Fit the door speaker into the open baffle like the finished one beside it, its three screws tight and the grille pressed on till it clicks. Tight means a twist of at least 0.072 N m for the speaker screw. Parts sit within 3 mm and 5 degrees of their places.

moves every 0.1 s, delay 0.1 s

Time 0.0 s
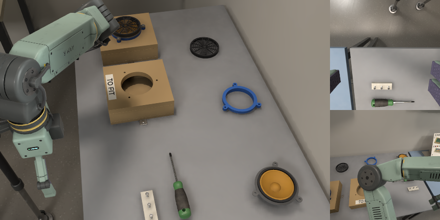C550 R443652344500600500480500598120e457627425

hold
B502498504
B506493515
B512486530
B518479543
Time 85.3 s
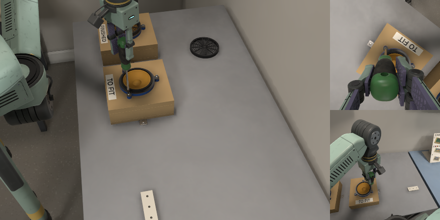C550 R473652431500600500416500554031e401621476

R501499501500442500500e499498499
R500500501500443500500e500500500
R500500501500441500500e501503502
R500500501500442500500e502503502
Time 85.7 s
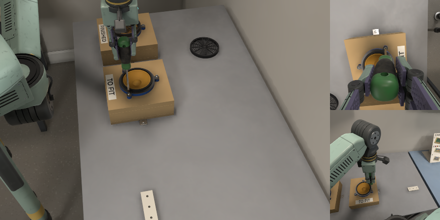C550 R473652431500600500405500469031e401621476

R500500501500443500500e498499499
R500500501500441500500e498498498
R500500501500441500500e499500500
R500500501500443500500e500502502
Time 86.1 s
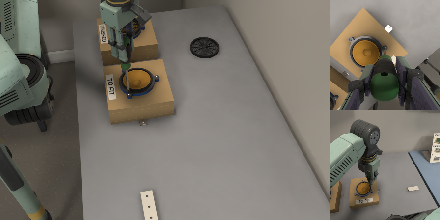C550 R473652432500600500473500404031e400621476

R499500501500442500500e499501500
R499500500500443500500e497498498
R499500500500442500500e498499499
R499500500500443500500e500502502
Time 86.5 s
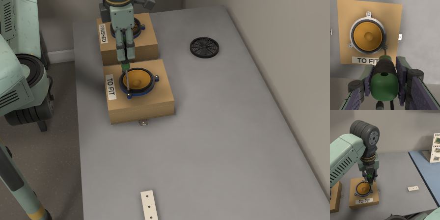C550 R473652432500600500557500418031e399621476

R499500500500443500500e498499499
R499500499500441500500e498498498
R499500499500442500500e500500500
R499500499500447500500e497497498
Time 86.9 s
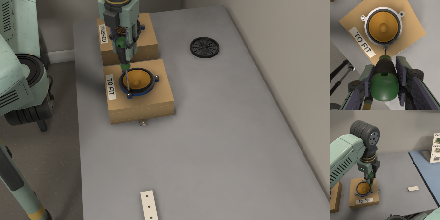C550 R472652432500600500598500479031e399621476

R499503500500466500500e498499499
R500505500500493500500e504507505
R500504500499521500500e516519514
R501502500500542500500e527529521
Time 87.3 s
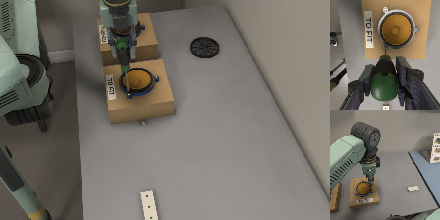C550 R472653432500600500599500514031e401624478

R501501500500553500500
R501502501500555500500e519520512
R501502501499555500500e505508504
R501501500499553500500e500502501
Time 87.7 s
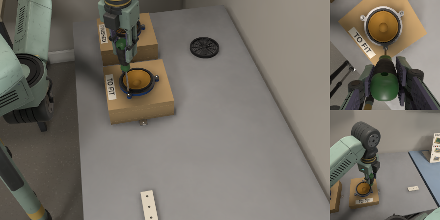C550 R472653432500600500574500433031e409632483

R501501500500554500500e501501500
R501501500500554500500e501501500
R500501500500554500500e500501501
R500501500500555500500e500501501
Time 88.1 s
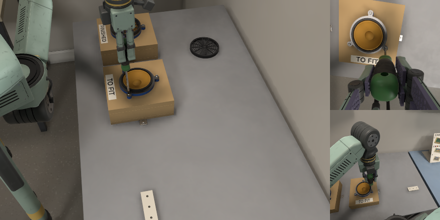C550 R473653432500600500502500400031e410632483

R501501499500555500500e501500500
R501501499500554501500e501500500
R501501499500553501500e501500500
R500501499500553500500e500500500
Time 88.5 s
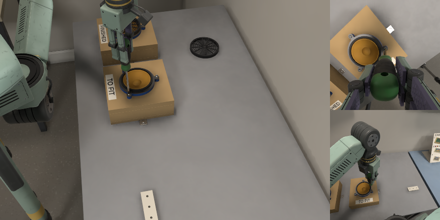C550 R473653432500600500428500431031e411632483

R500501500500553500500e500500500
R500501500500553500500e501500500
R500501499500553500500e501500500
R500501499501553500500e501500500
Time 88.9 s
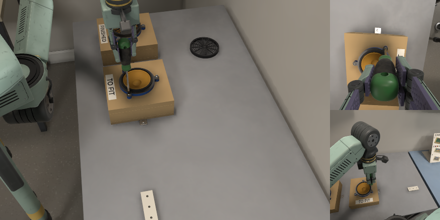C550 R473653431500600500400500504031e411632484

R500501499501554500500e500500500
R500501500500551500500e501502501
R500501500500532500500
hold
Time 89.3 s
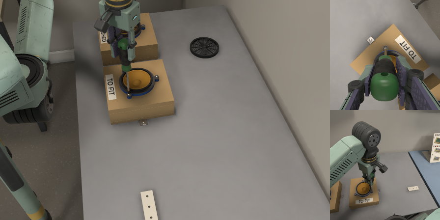C550 R473653431500600500422500563031e412633484

hold
hold
R500496501500496500500
R500491501500489500500e491487494
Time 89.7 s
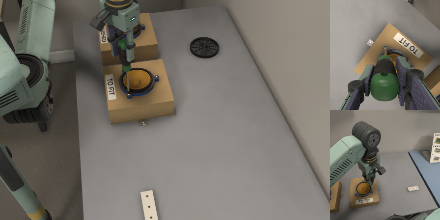C550 R473653431500600500424500564031e412633484

R499490501500477500500e482479489
R499494501500465500500
R499497505500455499500
R499497508500448499500e473478483
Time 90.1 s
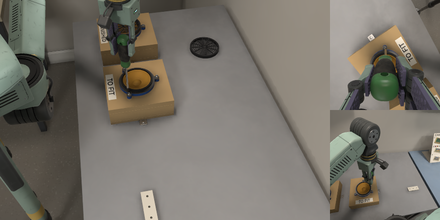C550 R473650433500600500401500510031e402623478

R498498509500446500500e483490491
R498499510500446500500e492500498
R498500512500446500500e491500498
R497500512500445500500e490499497
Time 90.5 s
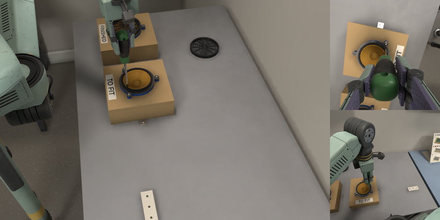C550 R472650437500600500424500434031e396620475

R497500511500447500500e493501499
R497500512500446500500e495504501
R498500512500446500500e496504502
R498500511500446500500e497504502
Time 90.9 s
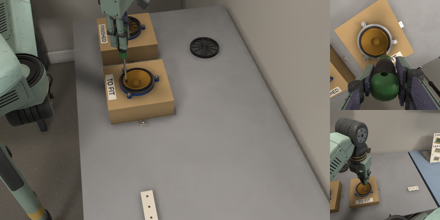C550 R471650442500600500486500401031e393622475

R497500511500446501500e497504502
R497500511500446501500e496504501
R498499511500447500500e496504501
R498499511501446500500e497505502
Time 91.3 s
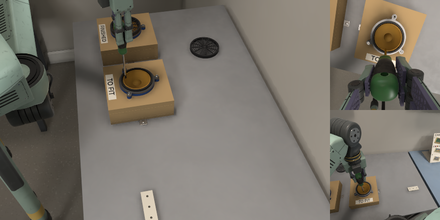C550 R470650448500600500571500429031e391623476

R497500511501446500500e495502500
R497500511500446500500e494501499
R498500511500445500500e495502500
R498500512500445500500e497504502
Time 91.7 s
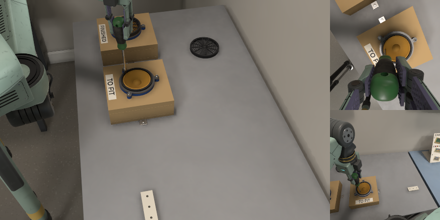C550 R469650452500600500600500504031e389624476

R498500512500445500500e496502500
R497500511500448500500e496502500
R498499510500452500500e497502500
R499499508500460500500e498503501
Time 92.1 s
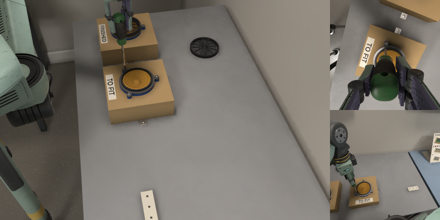C550 R468650457500600500575500566031e387626476

R499500504500477500500e500502501
Re500501501
R500500500500499500500
hold
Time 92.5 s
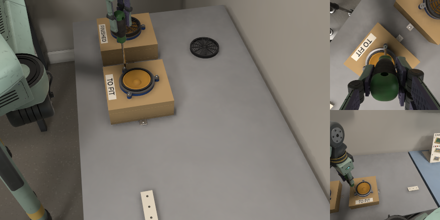C550 R468650458500600500560500580031e387626477

hold
R498501501
R496503502
R497504502
R499504501
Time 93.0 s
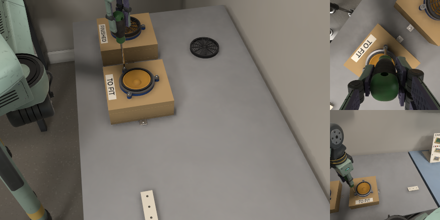C550 R467651459500600500560500580031e386627477

R500505500
R500505500500503500500e497497497
R500503500500524500500e501502501
R501503500500546500500e506511508
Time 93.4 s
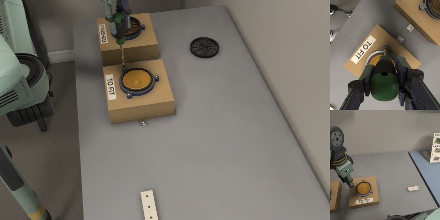C550 R466652459500600500571500570031e386628477

R501502501500555500500e509515511
R501502501500557500500e505508506
R500502501499559500500e501505503
R501502501499559500500e499501500
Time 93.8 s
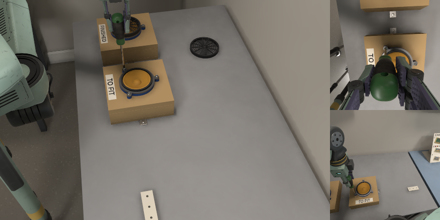C550 R467652459500600500598500483031e388631480

R501502501500559500500e500501500
R501502500500559500500e501503502
R501502500500558500500e500501501
R501502500500557500500e500500500
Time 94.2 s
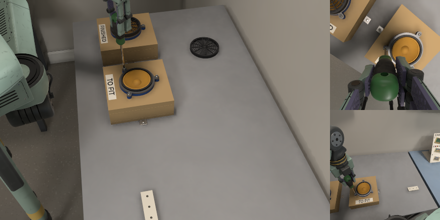C550 R467652459500600501549500413031e389631480

R501502500500557500500e500502501
R501502500500558500500e501502501
R501502500499559500500e500500500
R501502500500557500500e500500500
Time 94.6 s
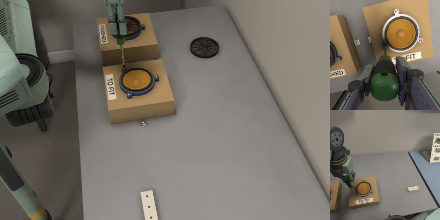C550 R467653459500600500476500403031e389631480

R500502499500559500500e501502501
R500502499500558500500e500500500
R500502499500558500500e500499499
R500502499500558501500e499498499
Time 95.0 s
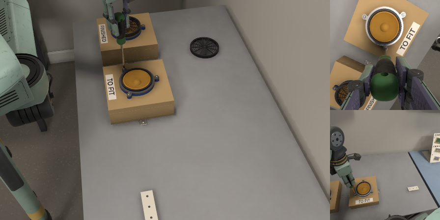C550 R467653459501600500406501466031e389631480

R500502500500558501500e500499499
R500502500500558500500e501502501
R500502500500558500500e499500500
R500502499500558500500e499500500
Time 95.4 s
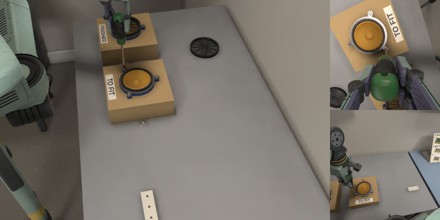C550 R467653458500600500409500541031e389631480

R499502499500558500500e500503501
R499502500500554500500e503507504
R500502500500533500500
R500502500500511500500
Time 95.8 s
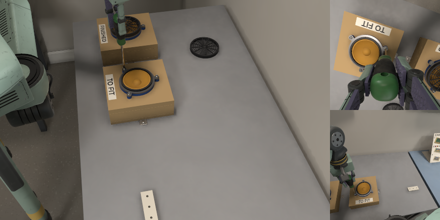C550 R467653458500600500458500591031e390633481

hold
hold
R500498500500496500500
R500495500500489500500
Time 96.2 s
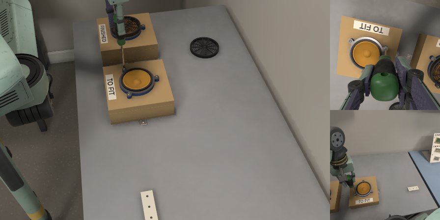C550 R467652458500600500456500590031e390633481

R501495500500471500500e489478485
R501498500500452500500e489480486
R501499500500444500500e495491493
R501500501500443500500e498498498
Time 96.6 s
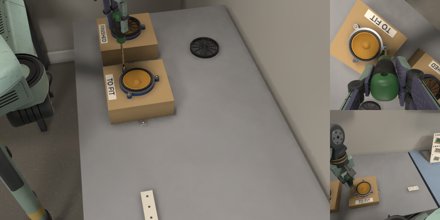C550 R467651458500600500413500548031e387626476

R501500501500444500500e500500500
R501500500500443500500e500501501
R500500500500441499500e500502501
R500500501500441500500e499500500
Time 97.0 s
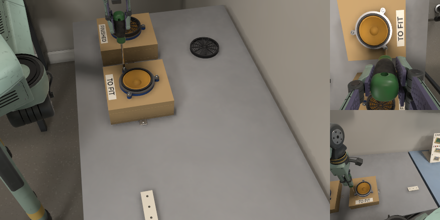C550 R468651459500600500411500455031e387626476

R500500502500441500500e500500501
R500500501500443500500e500501501
R500500501500444500500e500502501
R499500501500443500500e499501500
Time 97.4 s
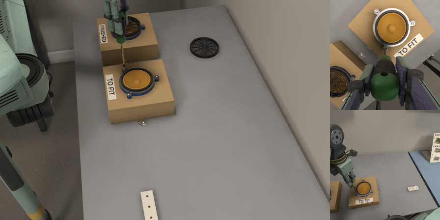C550 R468651459500600500477500403031e387627476

R499499501500442500500e498499499
R499500500500441500500e499500500
R499500500500442500500e499501500
R499500500500443500500e500502501
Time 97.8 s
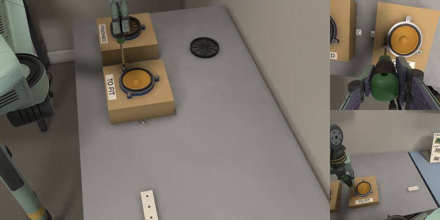C550 R467651459500600500561500421031e386627476

R499500500500443500500e499500500
R499500500500443500500e499500500
R499500499500441500500e499500500
R499500499500441500500e500501500
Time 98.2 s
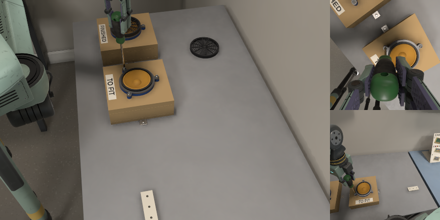C550 R467652459500600500600500496031e386627476

R499500499500442500500e500500500
R499500499500447500500e500500500
R500502499499467500500e500501501
R500505500499493500500
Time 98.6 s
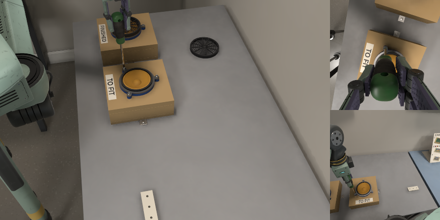C550 R467652459500600500585500553031e385627476

R500504500500523500500
R501502500500547500500e510516511
R501502501500557501500e506507505
R501502501500559500500e501502501
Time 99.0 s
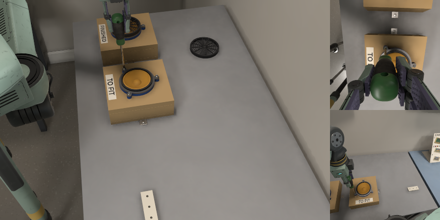C550 R467653459500600500599500489031e388631480

R501502501500560500500e499500500
R501502501500559500500e500500500
R501502500500560500500e499500500
R501502500500560500500e500500500
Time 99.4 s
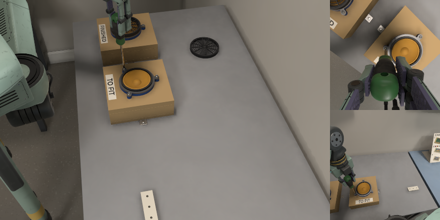C550 R467653459500600500554500416031e388631480

R501502500500559500500e501502501
R501502500500559500500e501502501
R501502500500560500500e500500500
R501502500500558500500e500499500
